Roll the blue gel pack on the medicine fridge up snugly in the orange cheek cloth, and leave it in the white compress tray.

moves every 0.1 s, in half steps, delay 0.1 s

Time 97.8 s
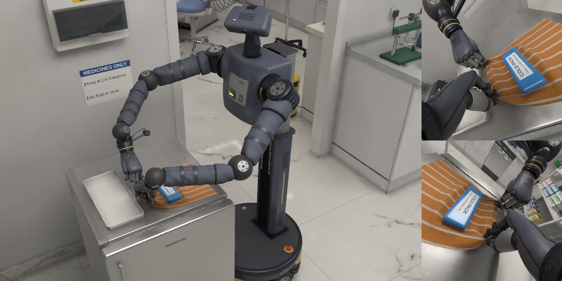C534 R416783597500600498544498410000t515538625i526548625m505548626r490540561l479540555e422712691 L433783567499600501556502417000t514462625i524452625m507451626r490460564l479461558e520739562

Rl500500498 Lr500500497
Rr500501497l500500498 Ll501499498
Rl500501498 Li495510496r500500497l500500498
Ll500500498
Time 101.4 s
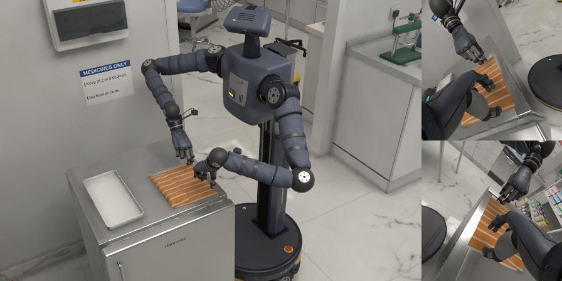C534 R465779632501600499544498410044t515517624i524577625m506577625r490540566l479539559e421712724 L489779591500600501556501417044t515483624i524423625m506423625r490460566l478460559e575747553

hold
R502504501 L499504502
R515518502 L505518510
R527534502 L513534517
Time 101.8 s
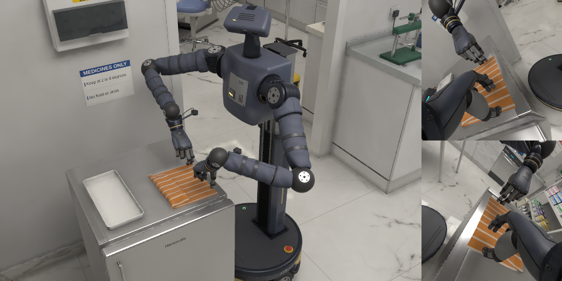C534 R465779632500600499544499410044t515517624i524577625m506577625r490540566l479539559e421712724 L489779591499600501556501417044t515483624i524423625m506423625r490460566l478460559e575747553

R527538502 L515538518
R521536501t500504500i500496500m500496500 L511536513t500496500i500503500m500504500
R512530500t500505500i500495500 L505530508t500495500i500504500m500505500
R504522500i500495500m500496500 L500522504t500495500i500504500
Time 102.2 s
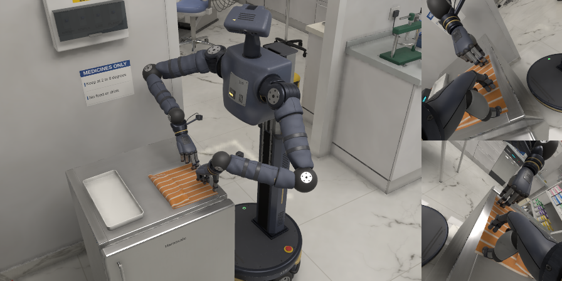C534 R470787632500600499544499410043t515518624i524576625m506576625r490540566l479539559e422719722 L491787595499600501556501417043t515482624i524424625m506424625r490460566l478460559e579749556

R499512497t500504500i500495500m500496500 L496510502t500495500i500504500m500505500
R500506496i500495500m500496500 L495506504i500504500m500505500
R501506494i500495500m500496500 L495506504t500496500i500504500
R500506493t500504500i500495500m500496500 L495506504t500495500i500504500m500505500
